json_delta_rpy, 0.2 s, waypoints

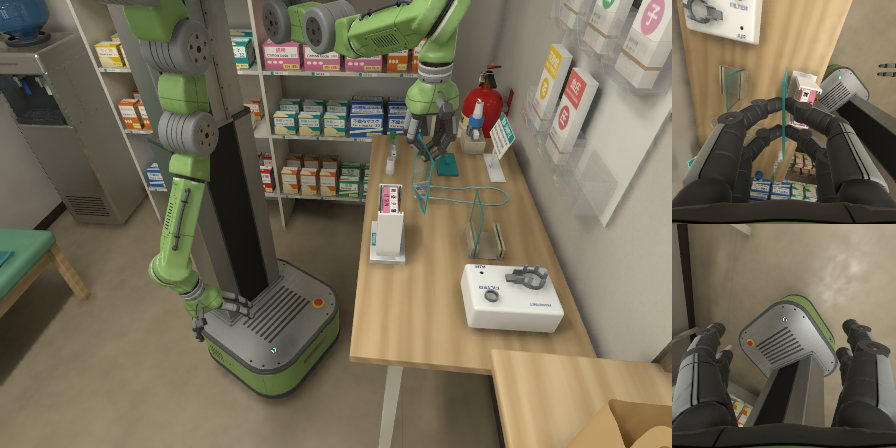R 159 -270 605, 17 23 -96, -58 -76 -29, 126, tips 18 -74 147, 18 74 147, -18 74 147, -18 -74 147. L 522 81 1082, 3 2 -100, -75 -66 -4, 0, tips 19 6 146, 18 -7 146, -18 -6 146, -18 7 146. Base. Camera 803 -591 1508, -46 59 -66, 80 59 -3

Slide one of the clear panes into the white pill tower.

{"right": {"position": {"x": 1.0, "y": -1.2, "z": -0.6}, "rotation": {"roll": 0.1, "pitch": 0.1, "yaw": 0.0}, "thumb": {"thumb_x": 0.0, "thumb_y": 0.1, "thumb_z": 0.0}, "index": {"index_x": 0.0, "index_y": -0.1, "index_z": 0.0}, "middle": {"middle_x": 0.0, "middle_y": -0.1, "middle_z": 0.0}, "ring": {"ring_x": 0.0, "ring_y": 0.1, "ring_z": 0.0}}, "left": {"position": {"x": 1.6, "y": -1.6, "z": -0.7}, "rotation": {"roll": 0.1, "pitch": 0.1, "yaw": 0.0}, "thumb": {"thumb_x": 0.0, "thumb_y": -16.7, "thumb_z": -9.1}, "index": {"index_x": 0.0, "index_y": 22.3, "index_z": -13.0}, "middle": {"middle_x": 0.0, "middle_y": 24.8, "middle_z": -14.4}, "ring": {"ring_x": 0.0, "ring_y": -23.8, "ring_z": -14.1}}, "base": {"forward": -29.3, "left": 47.1, "turn_left": -4.1}}
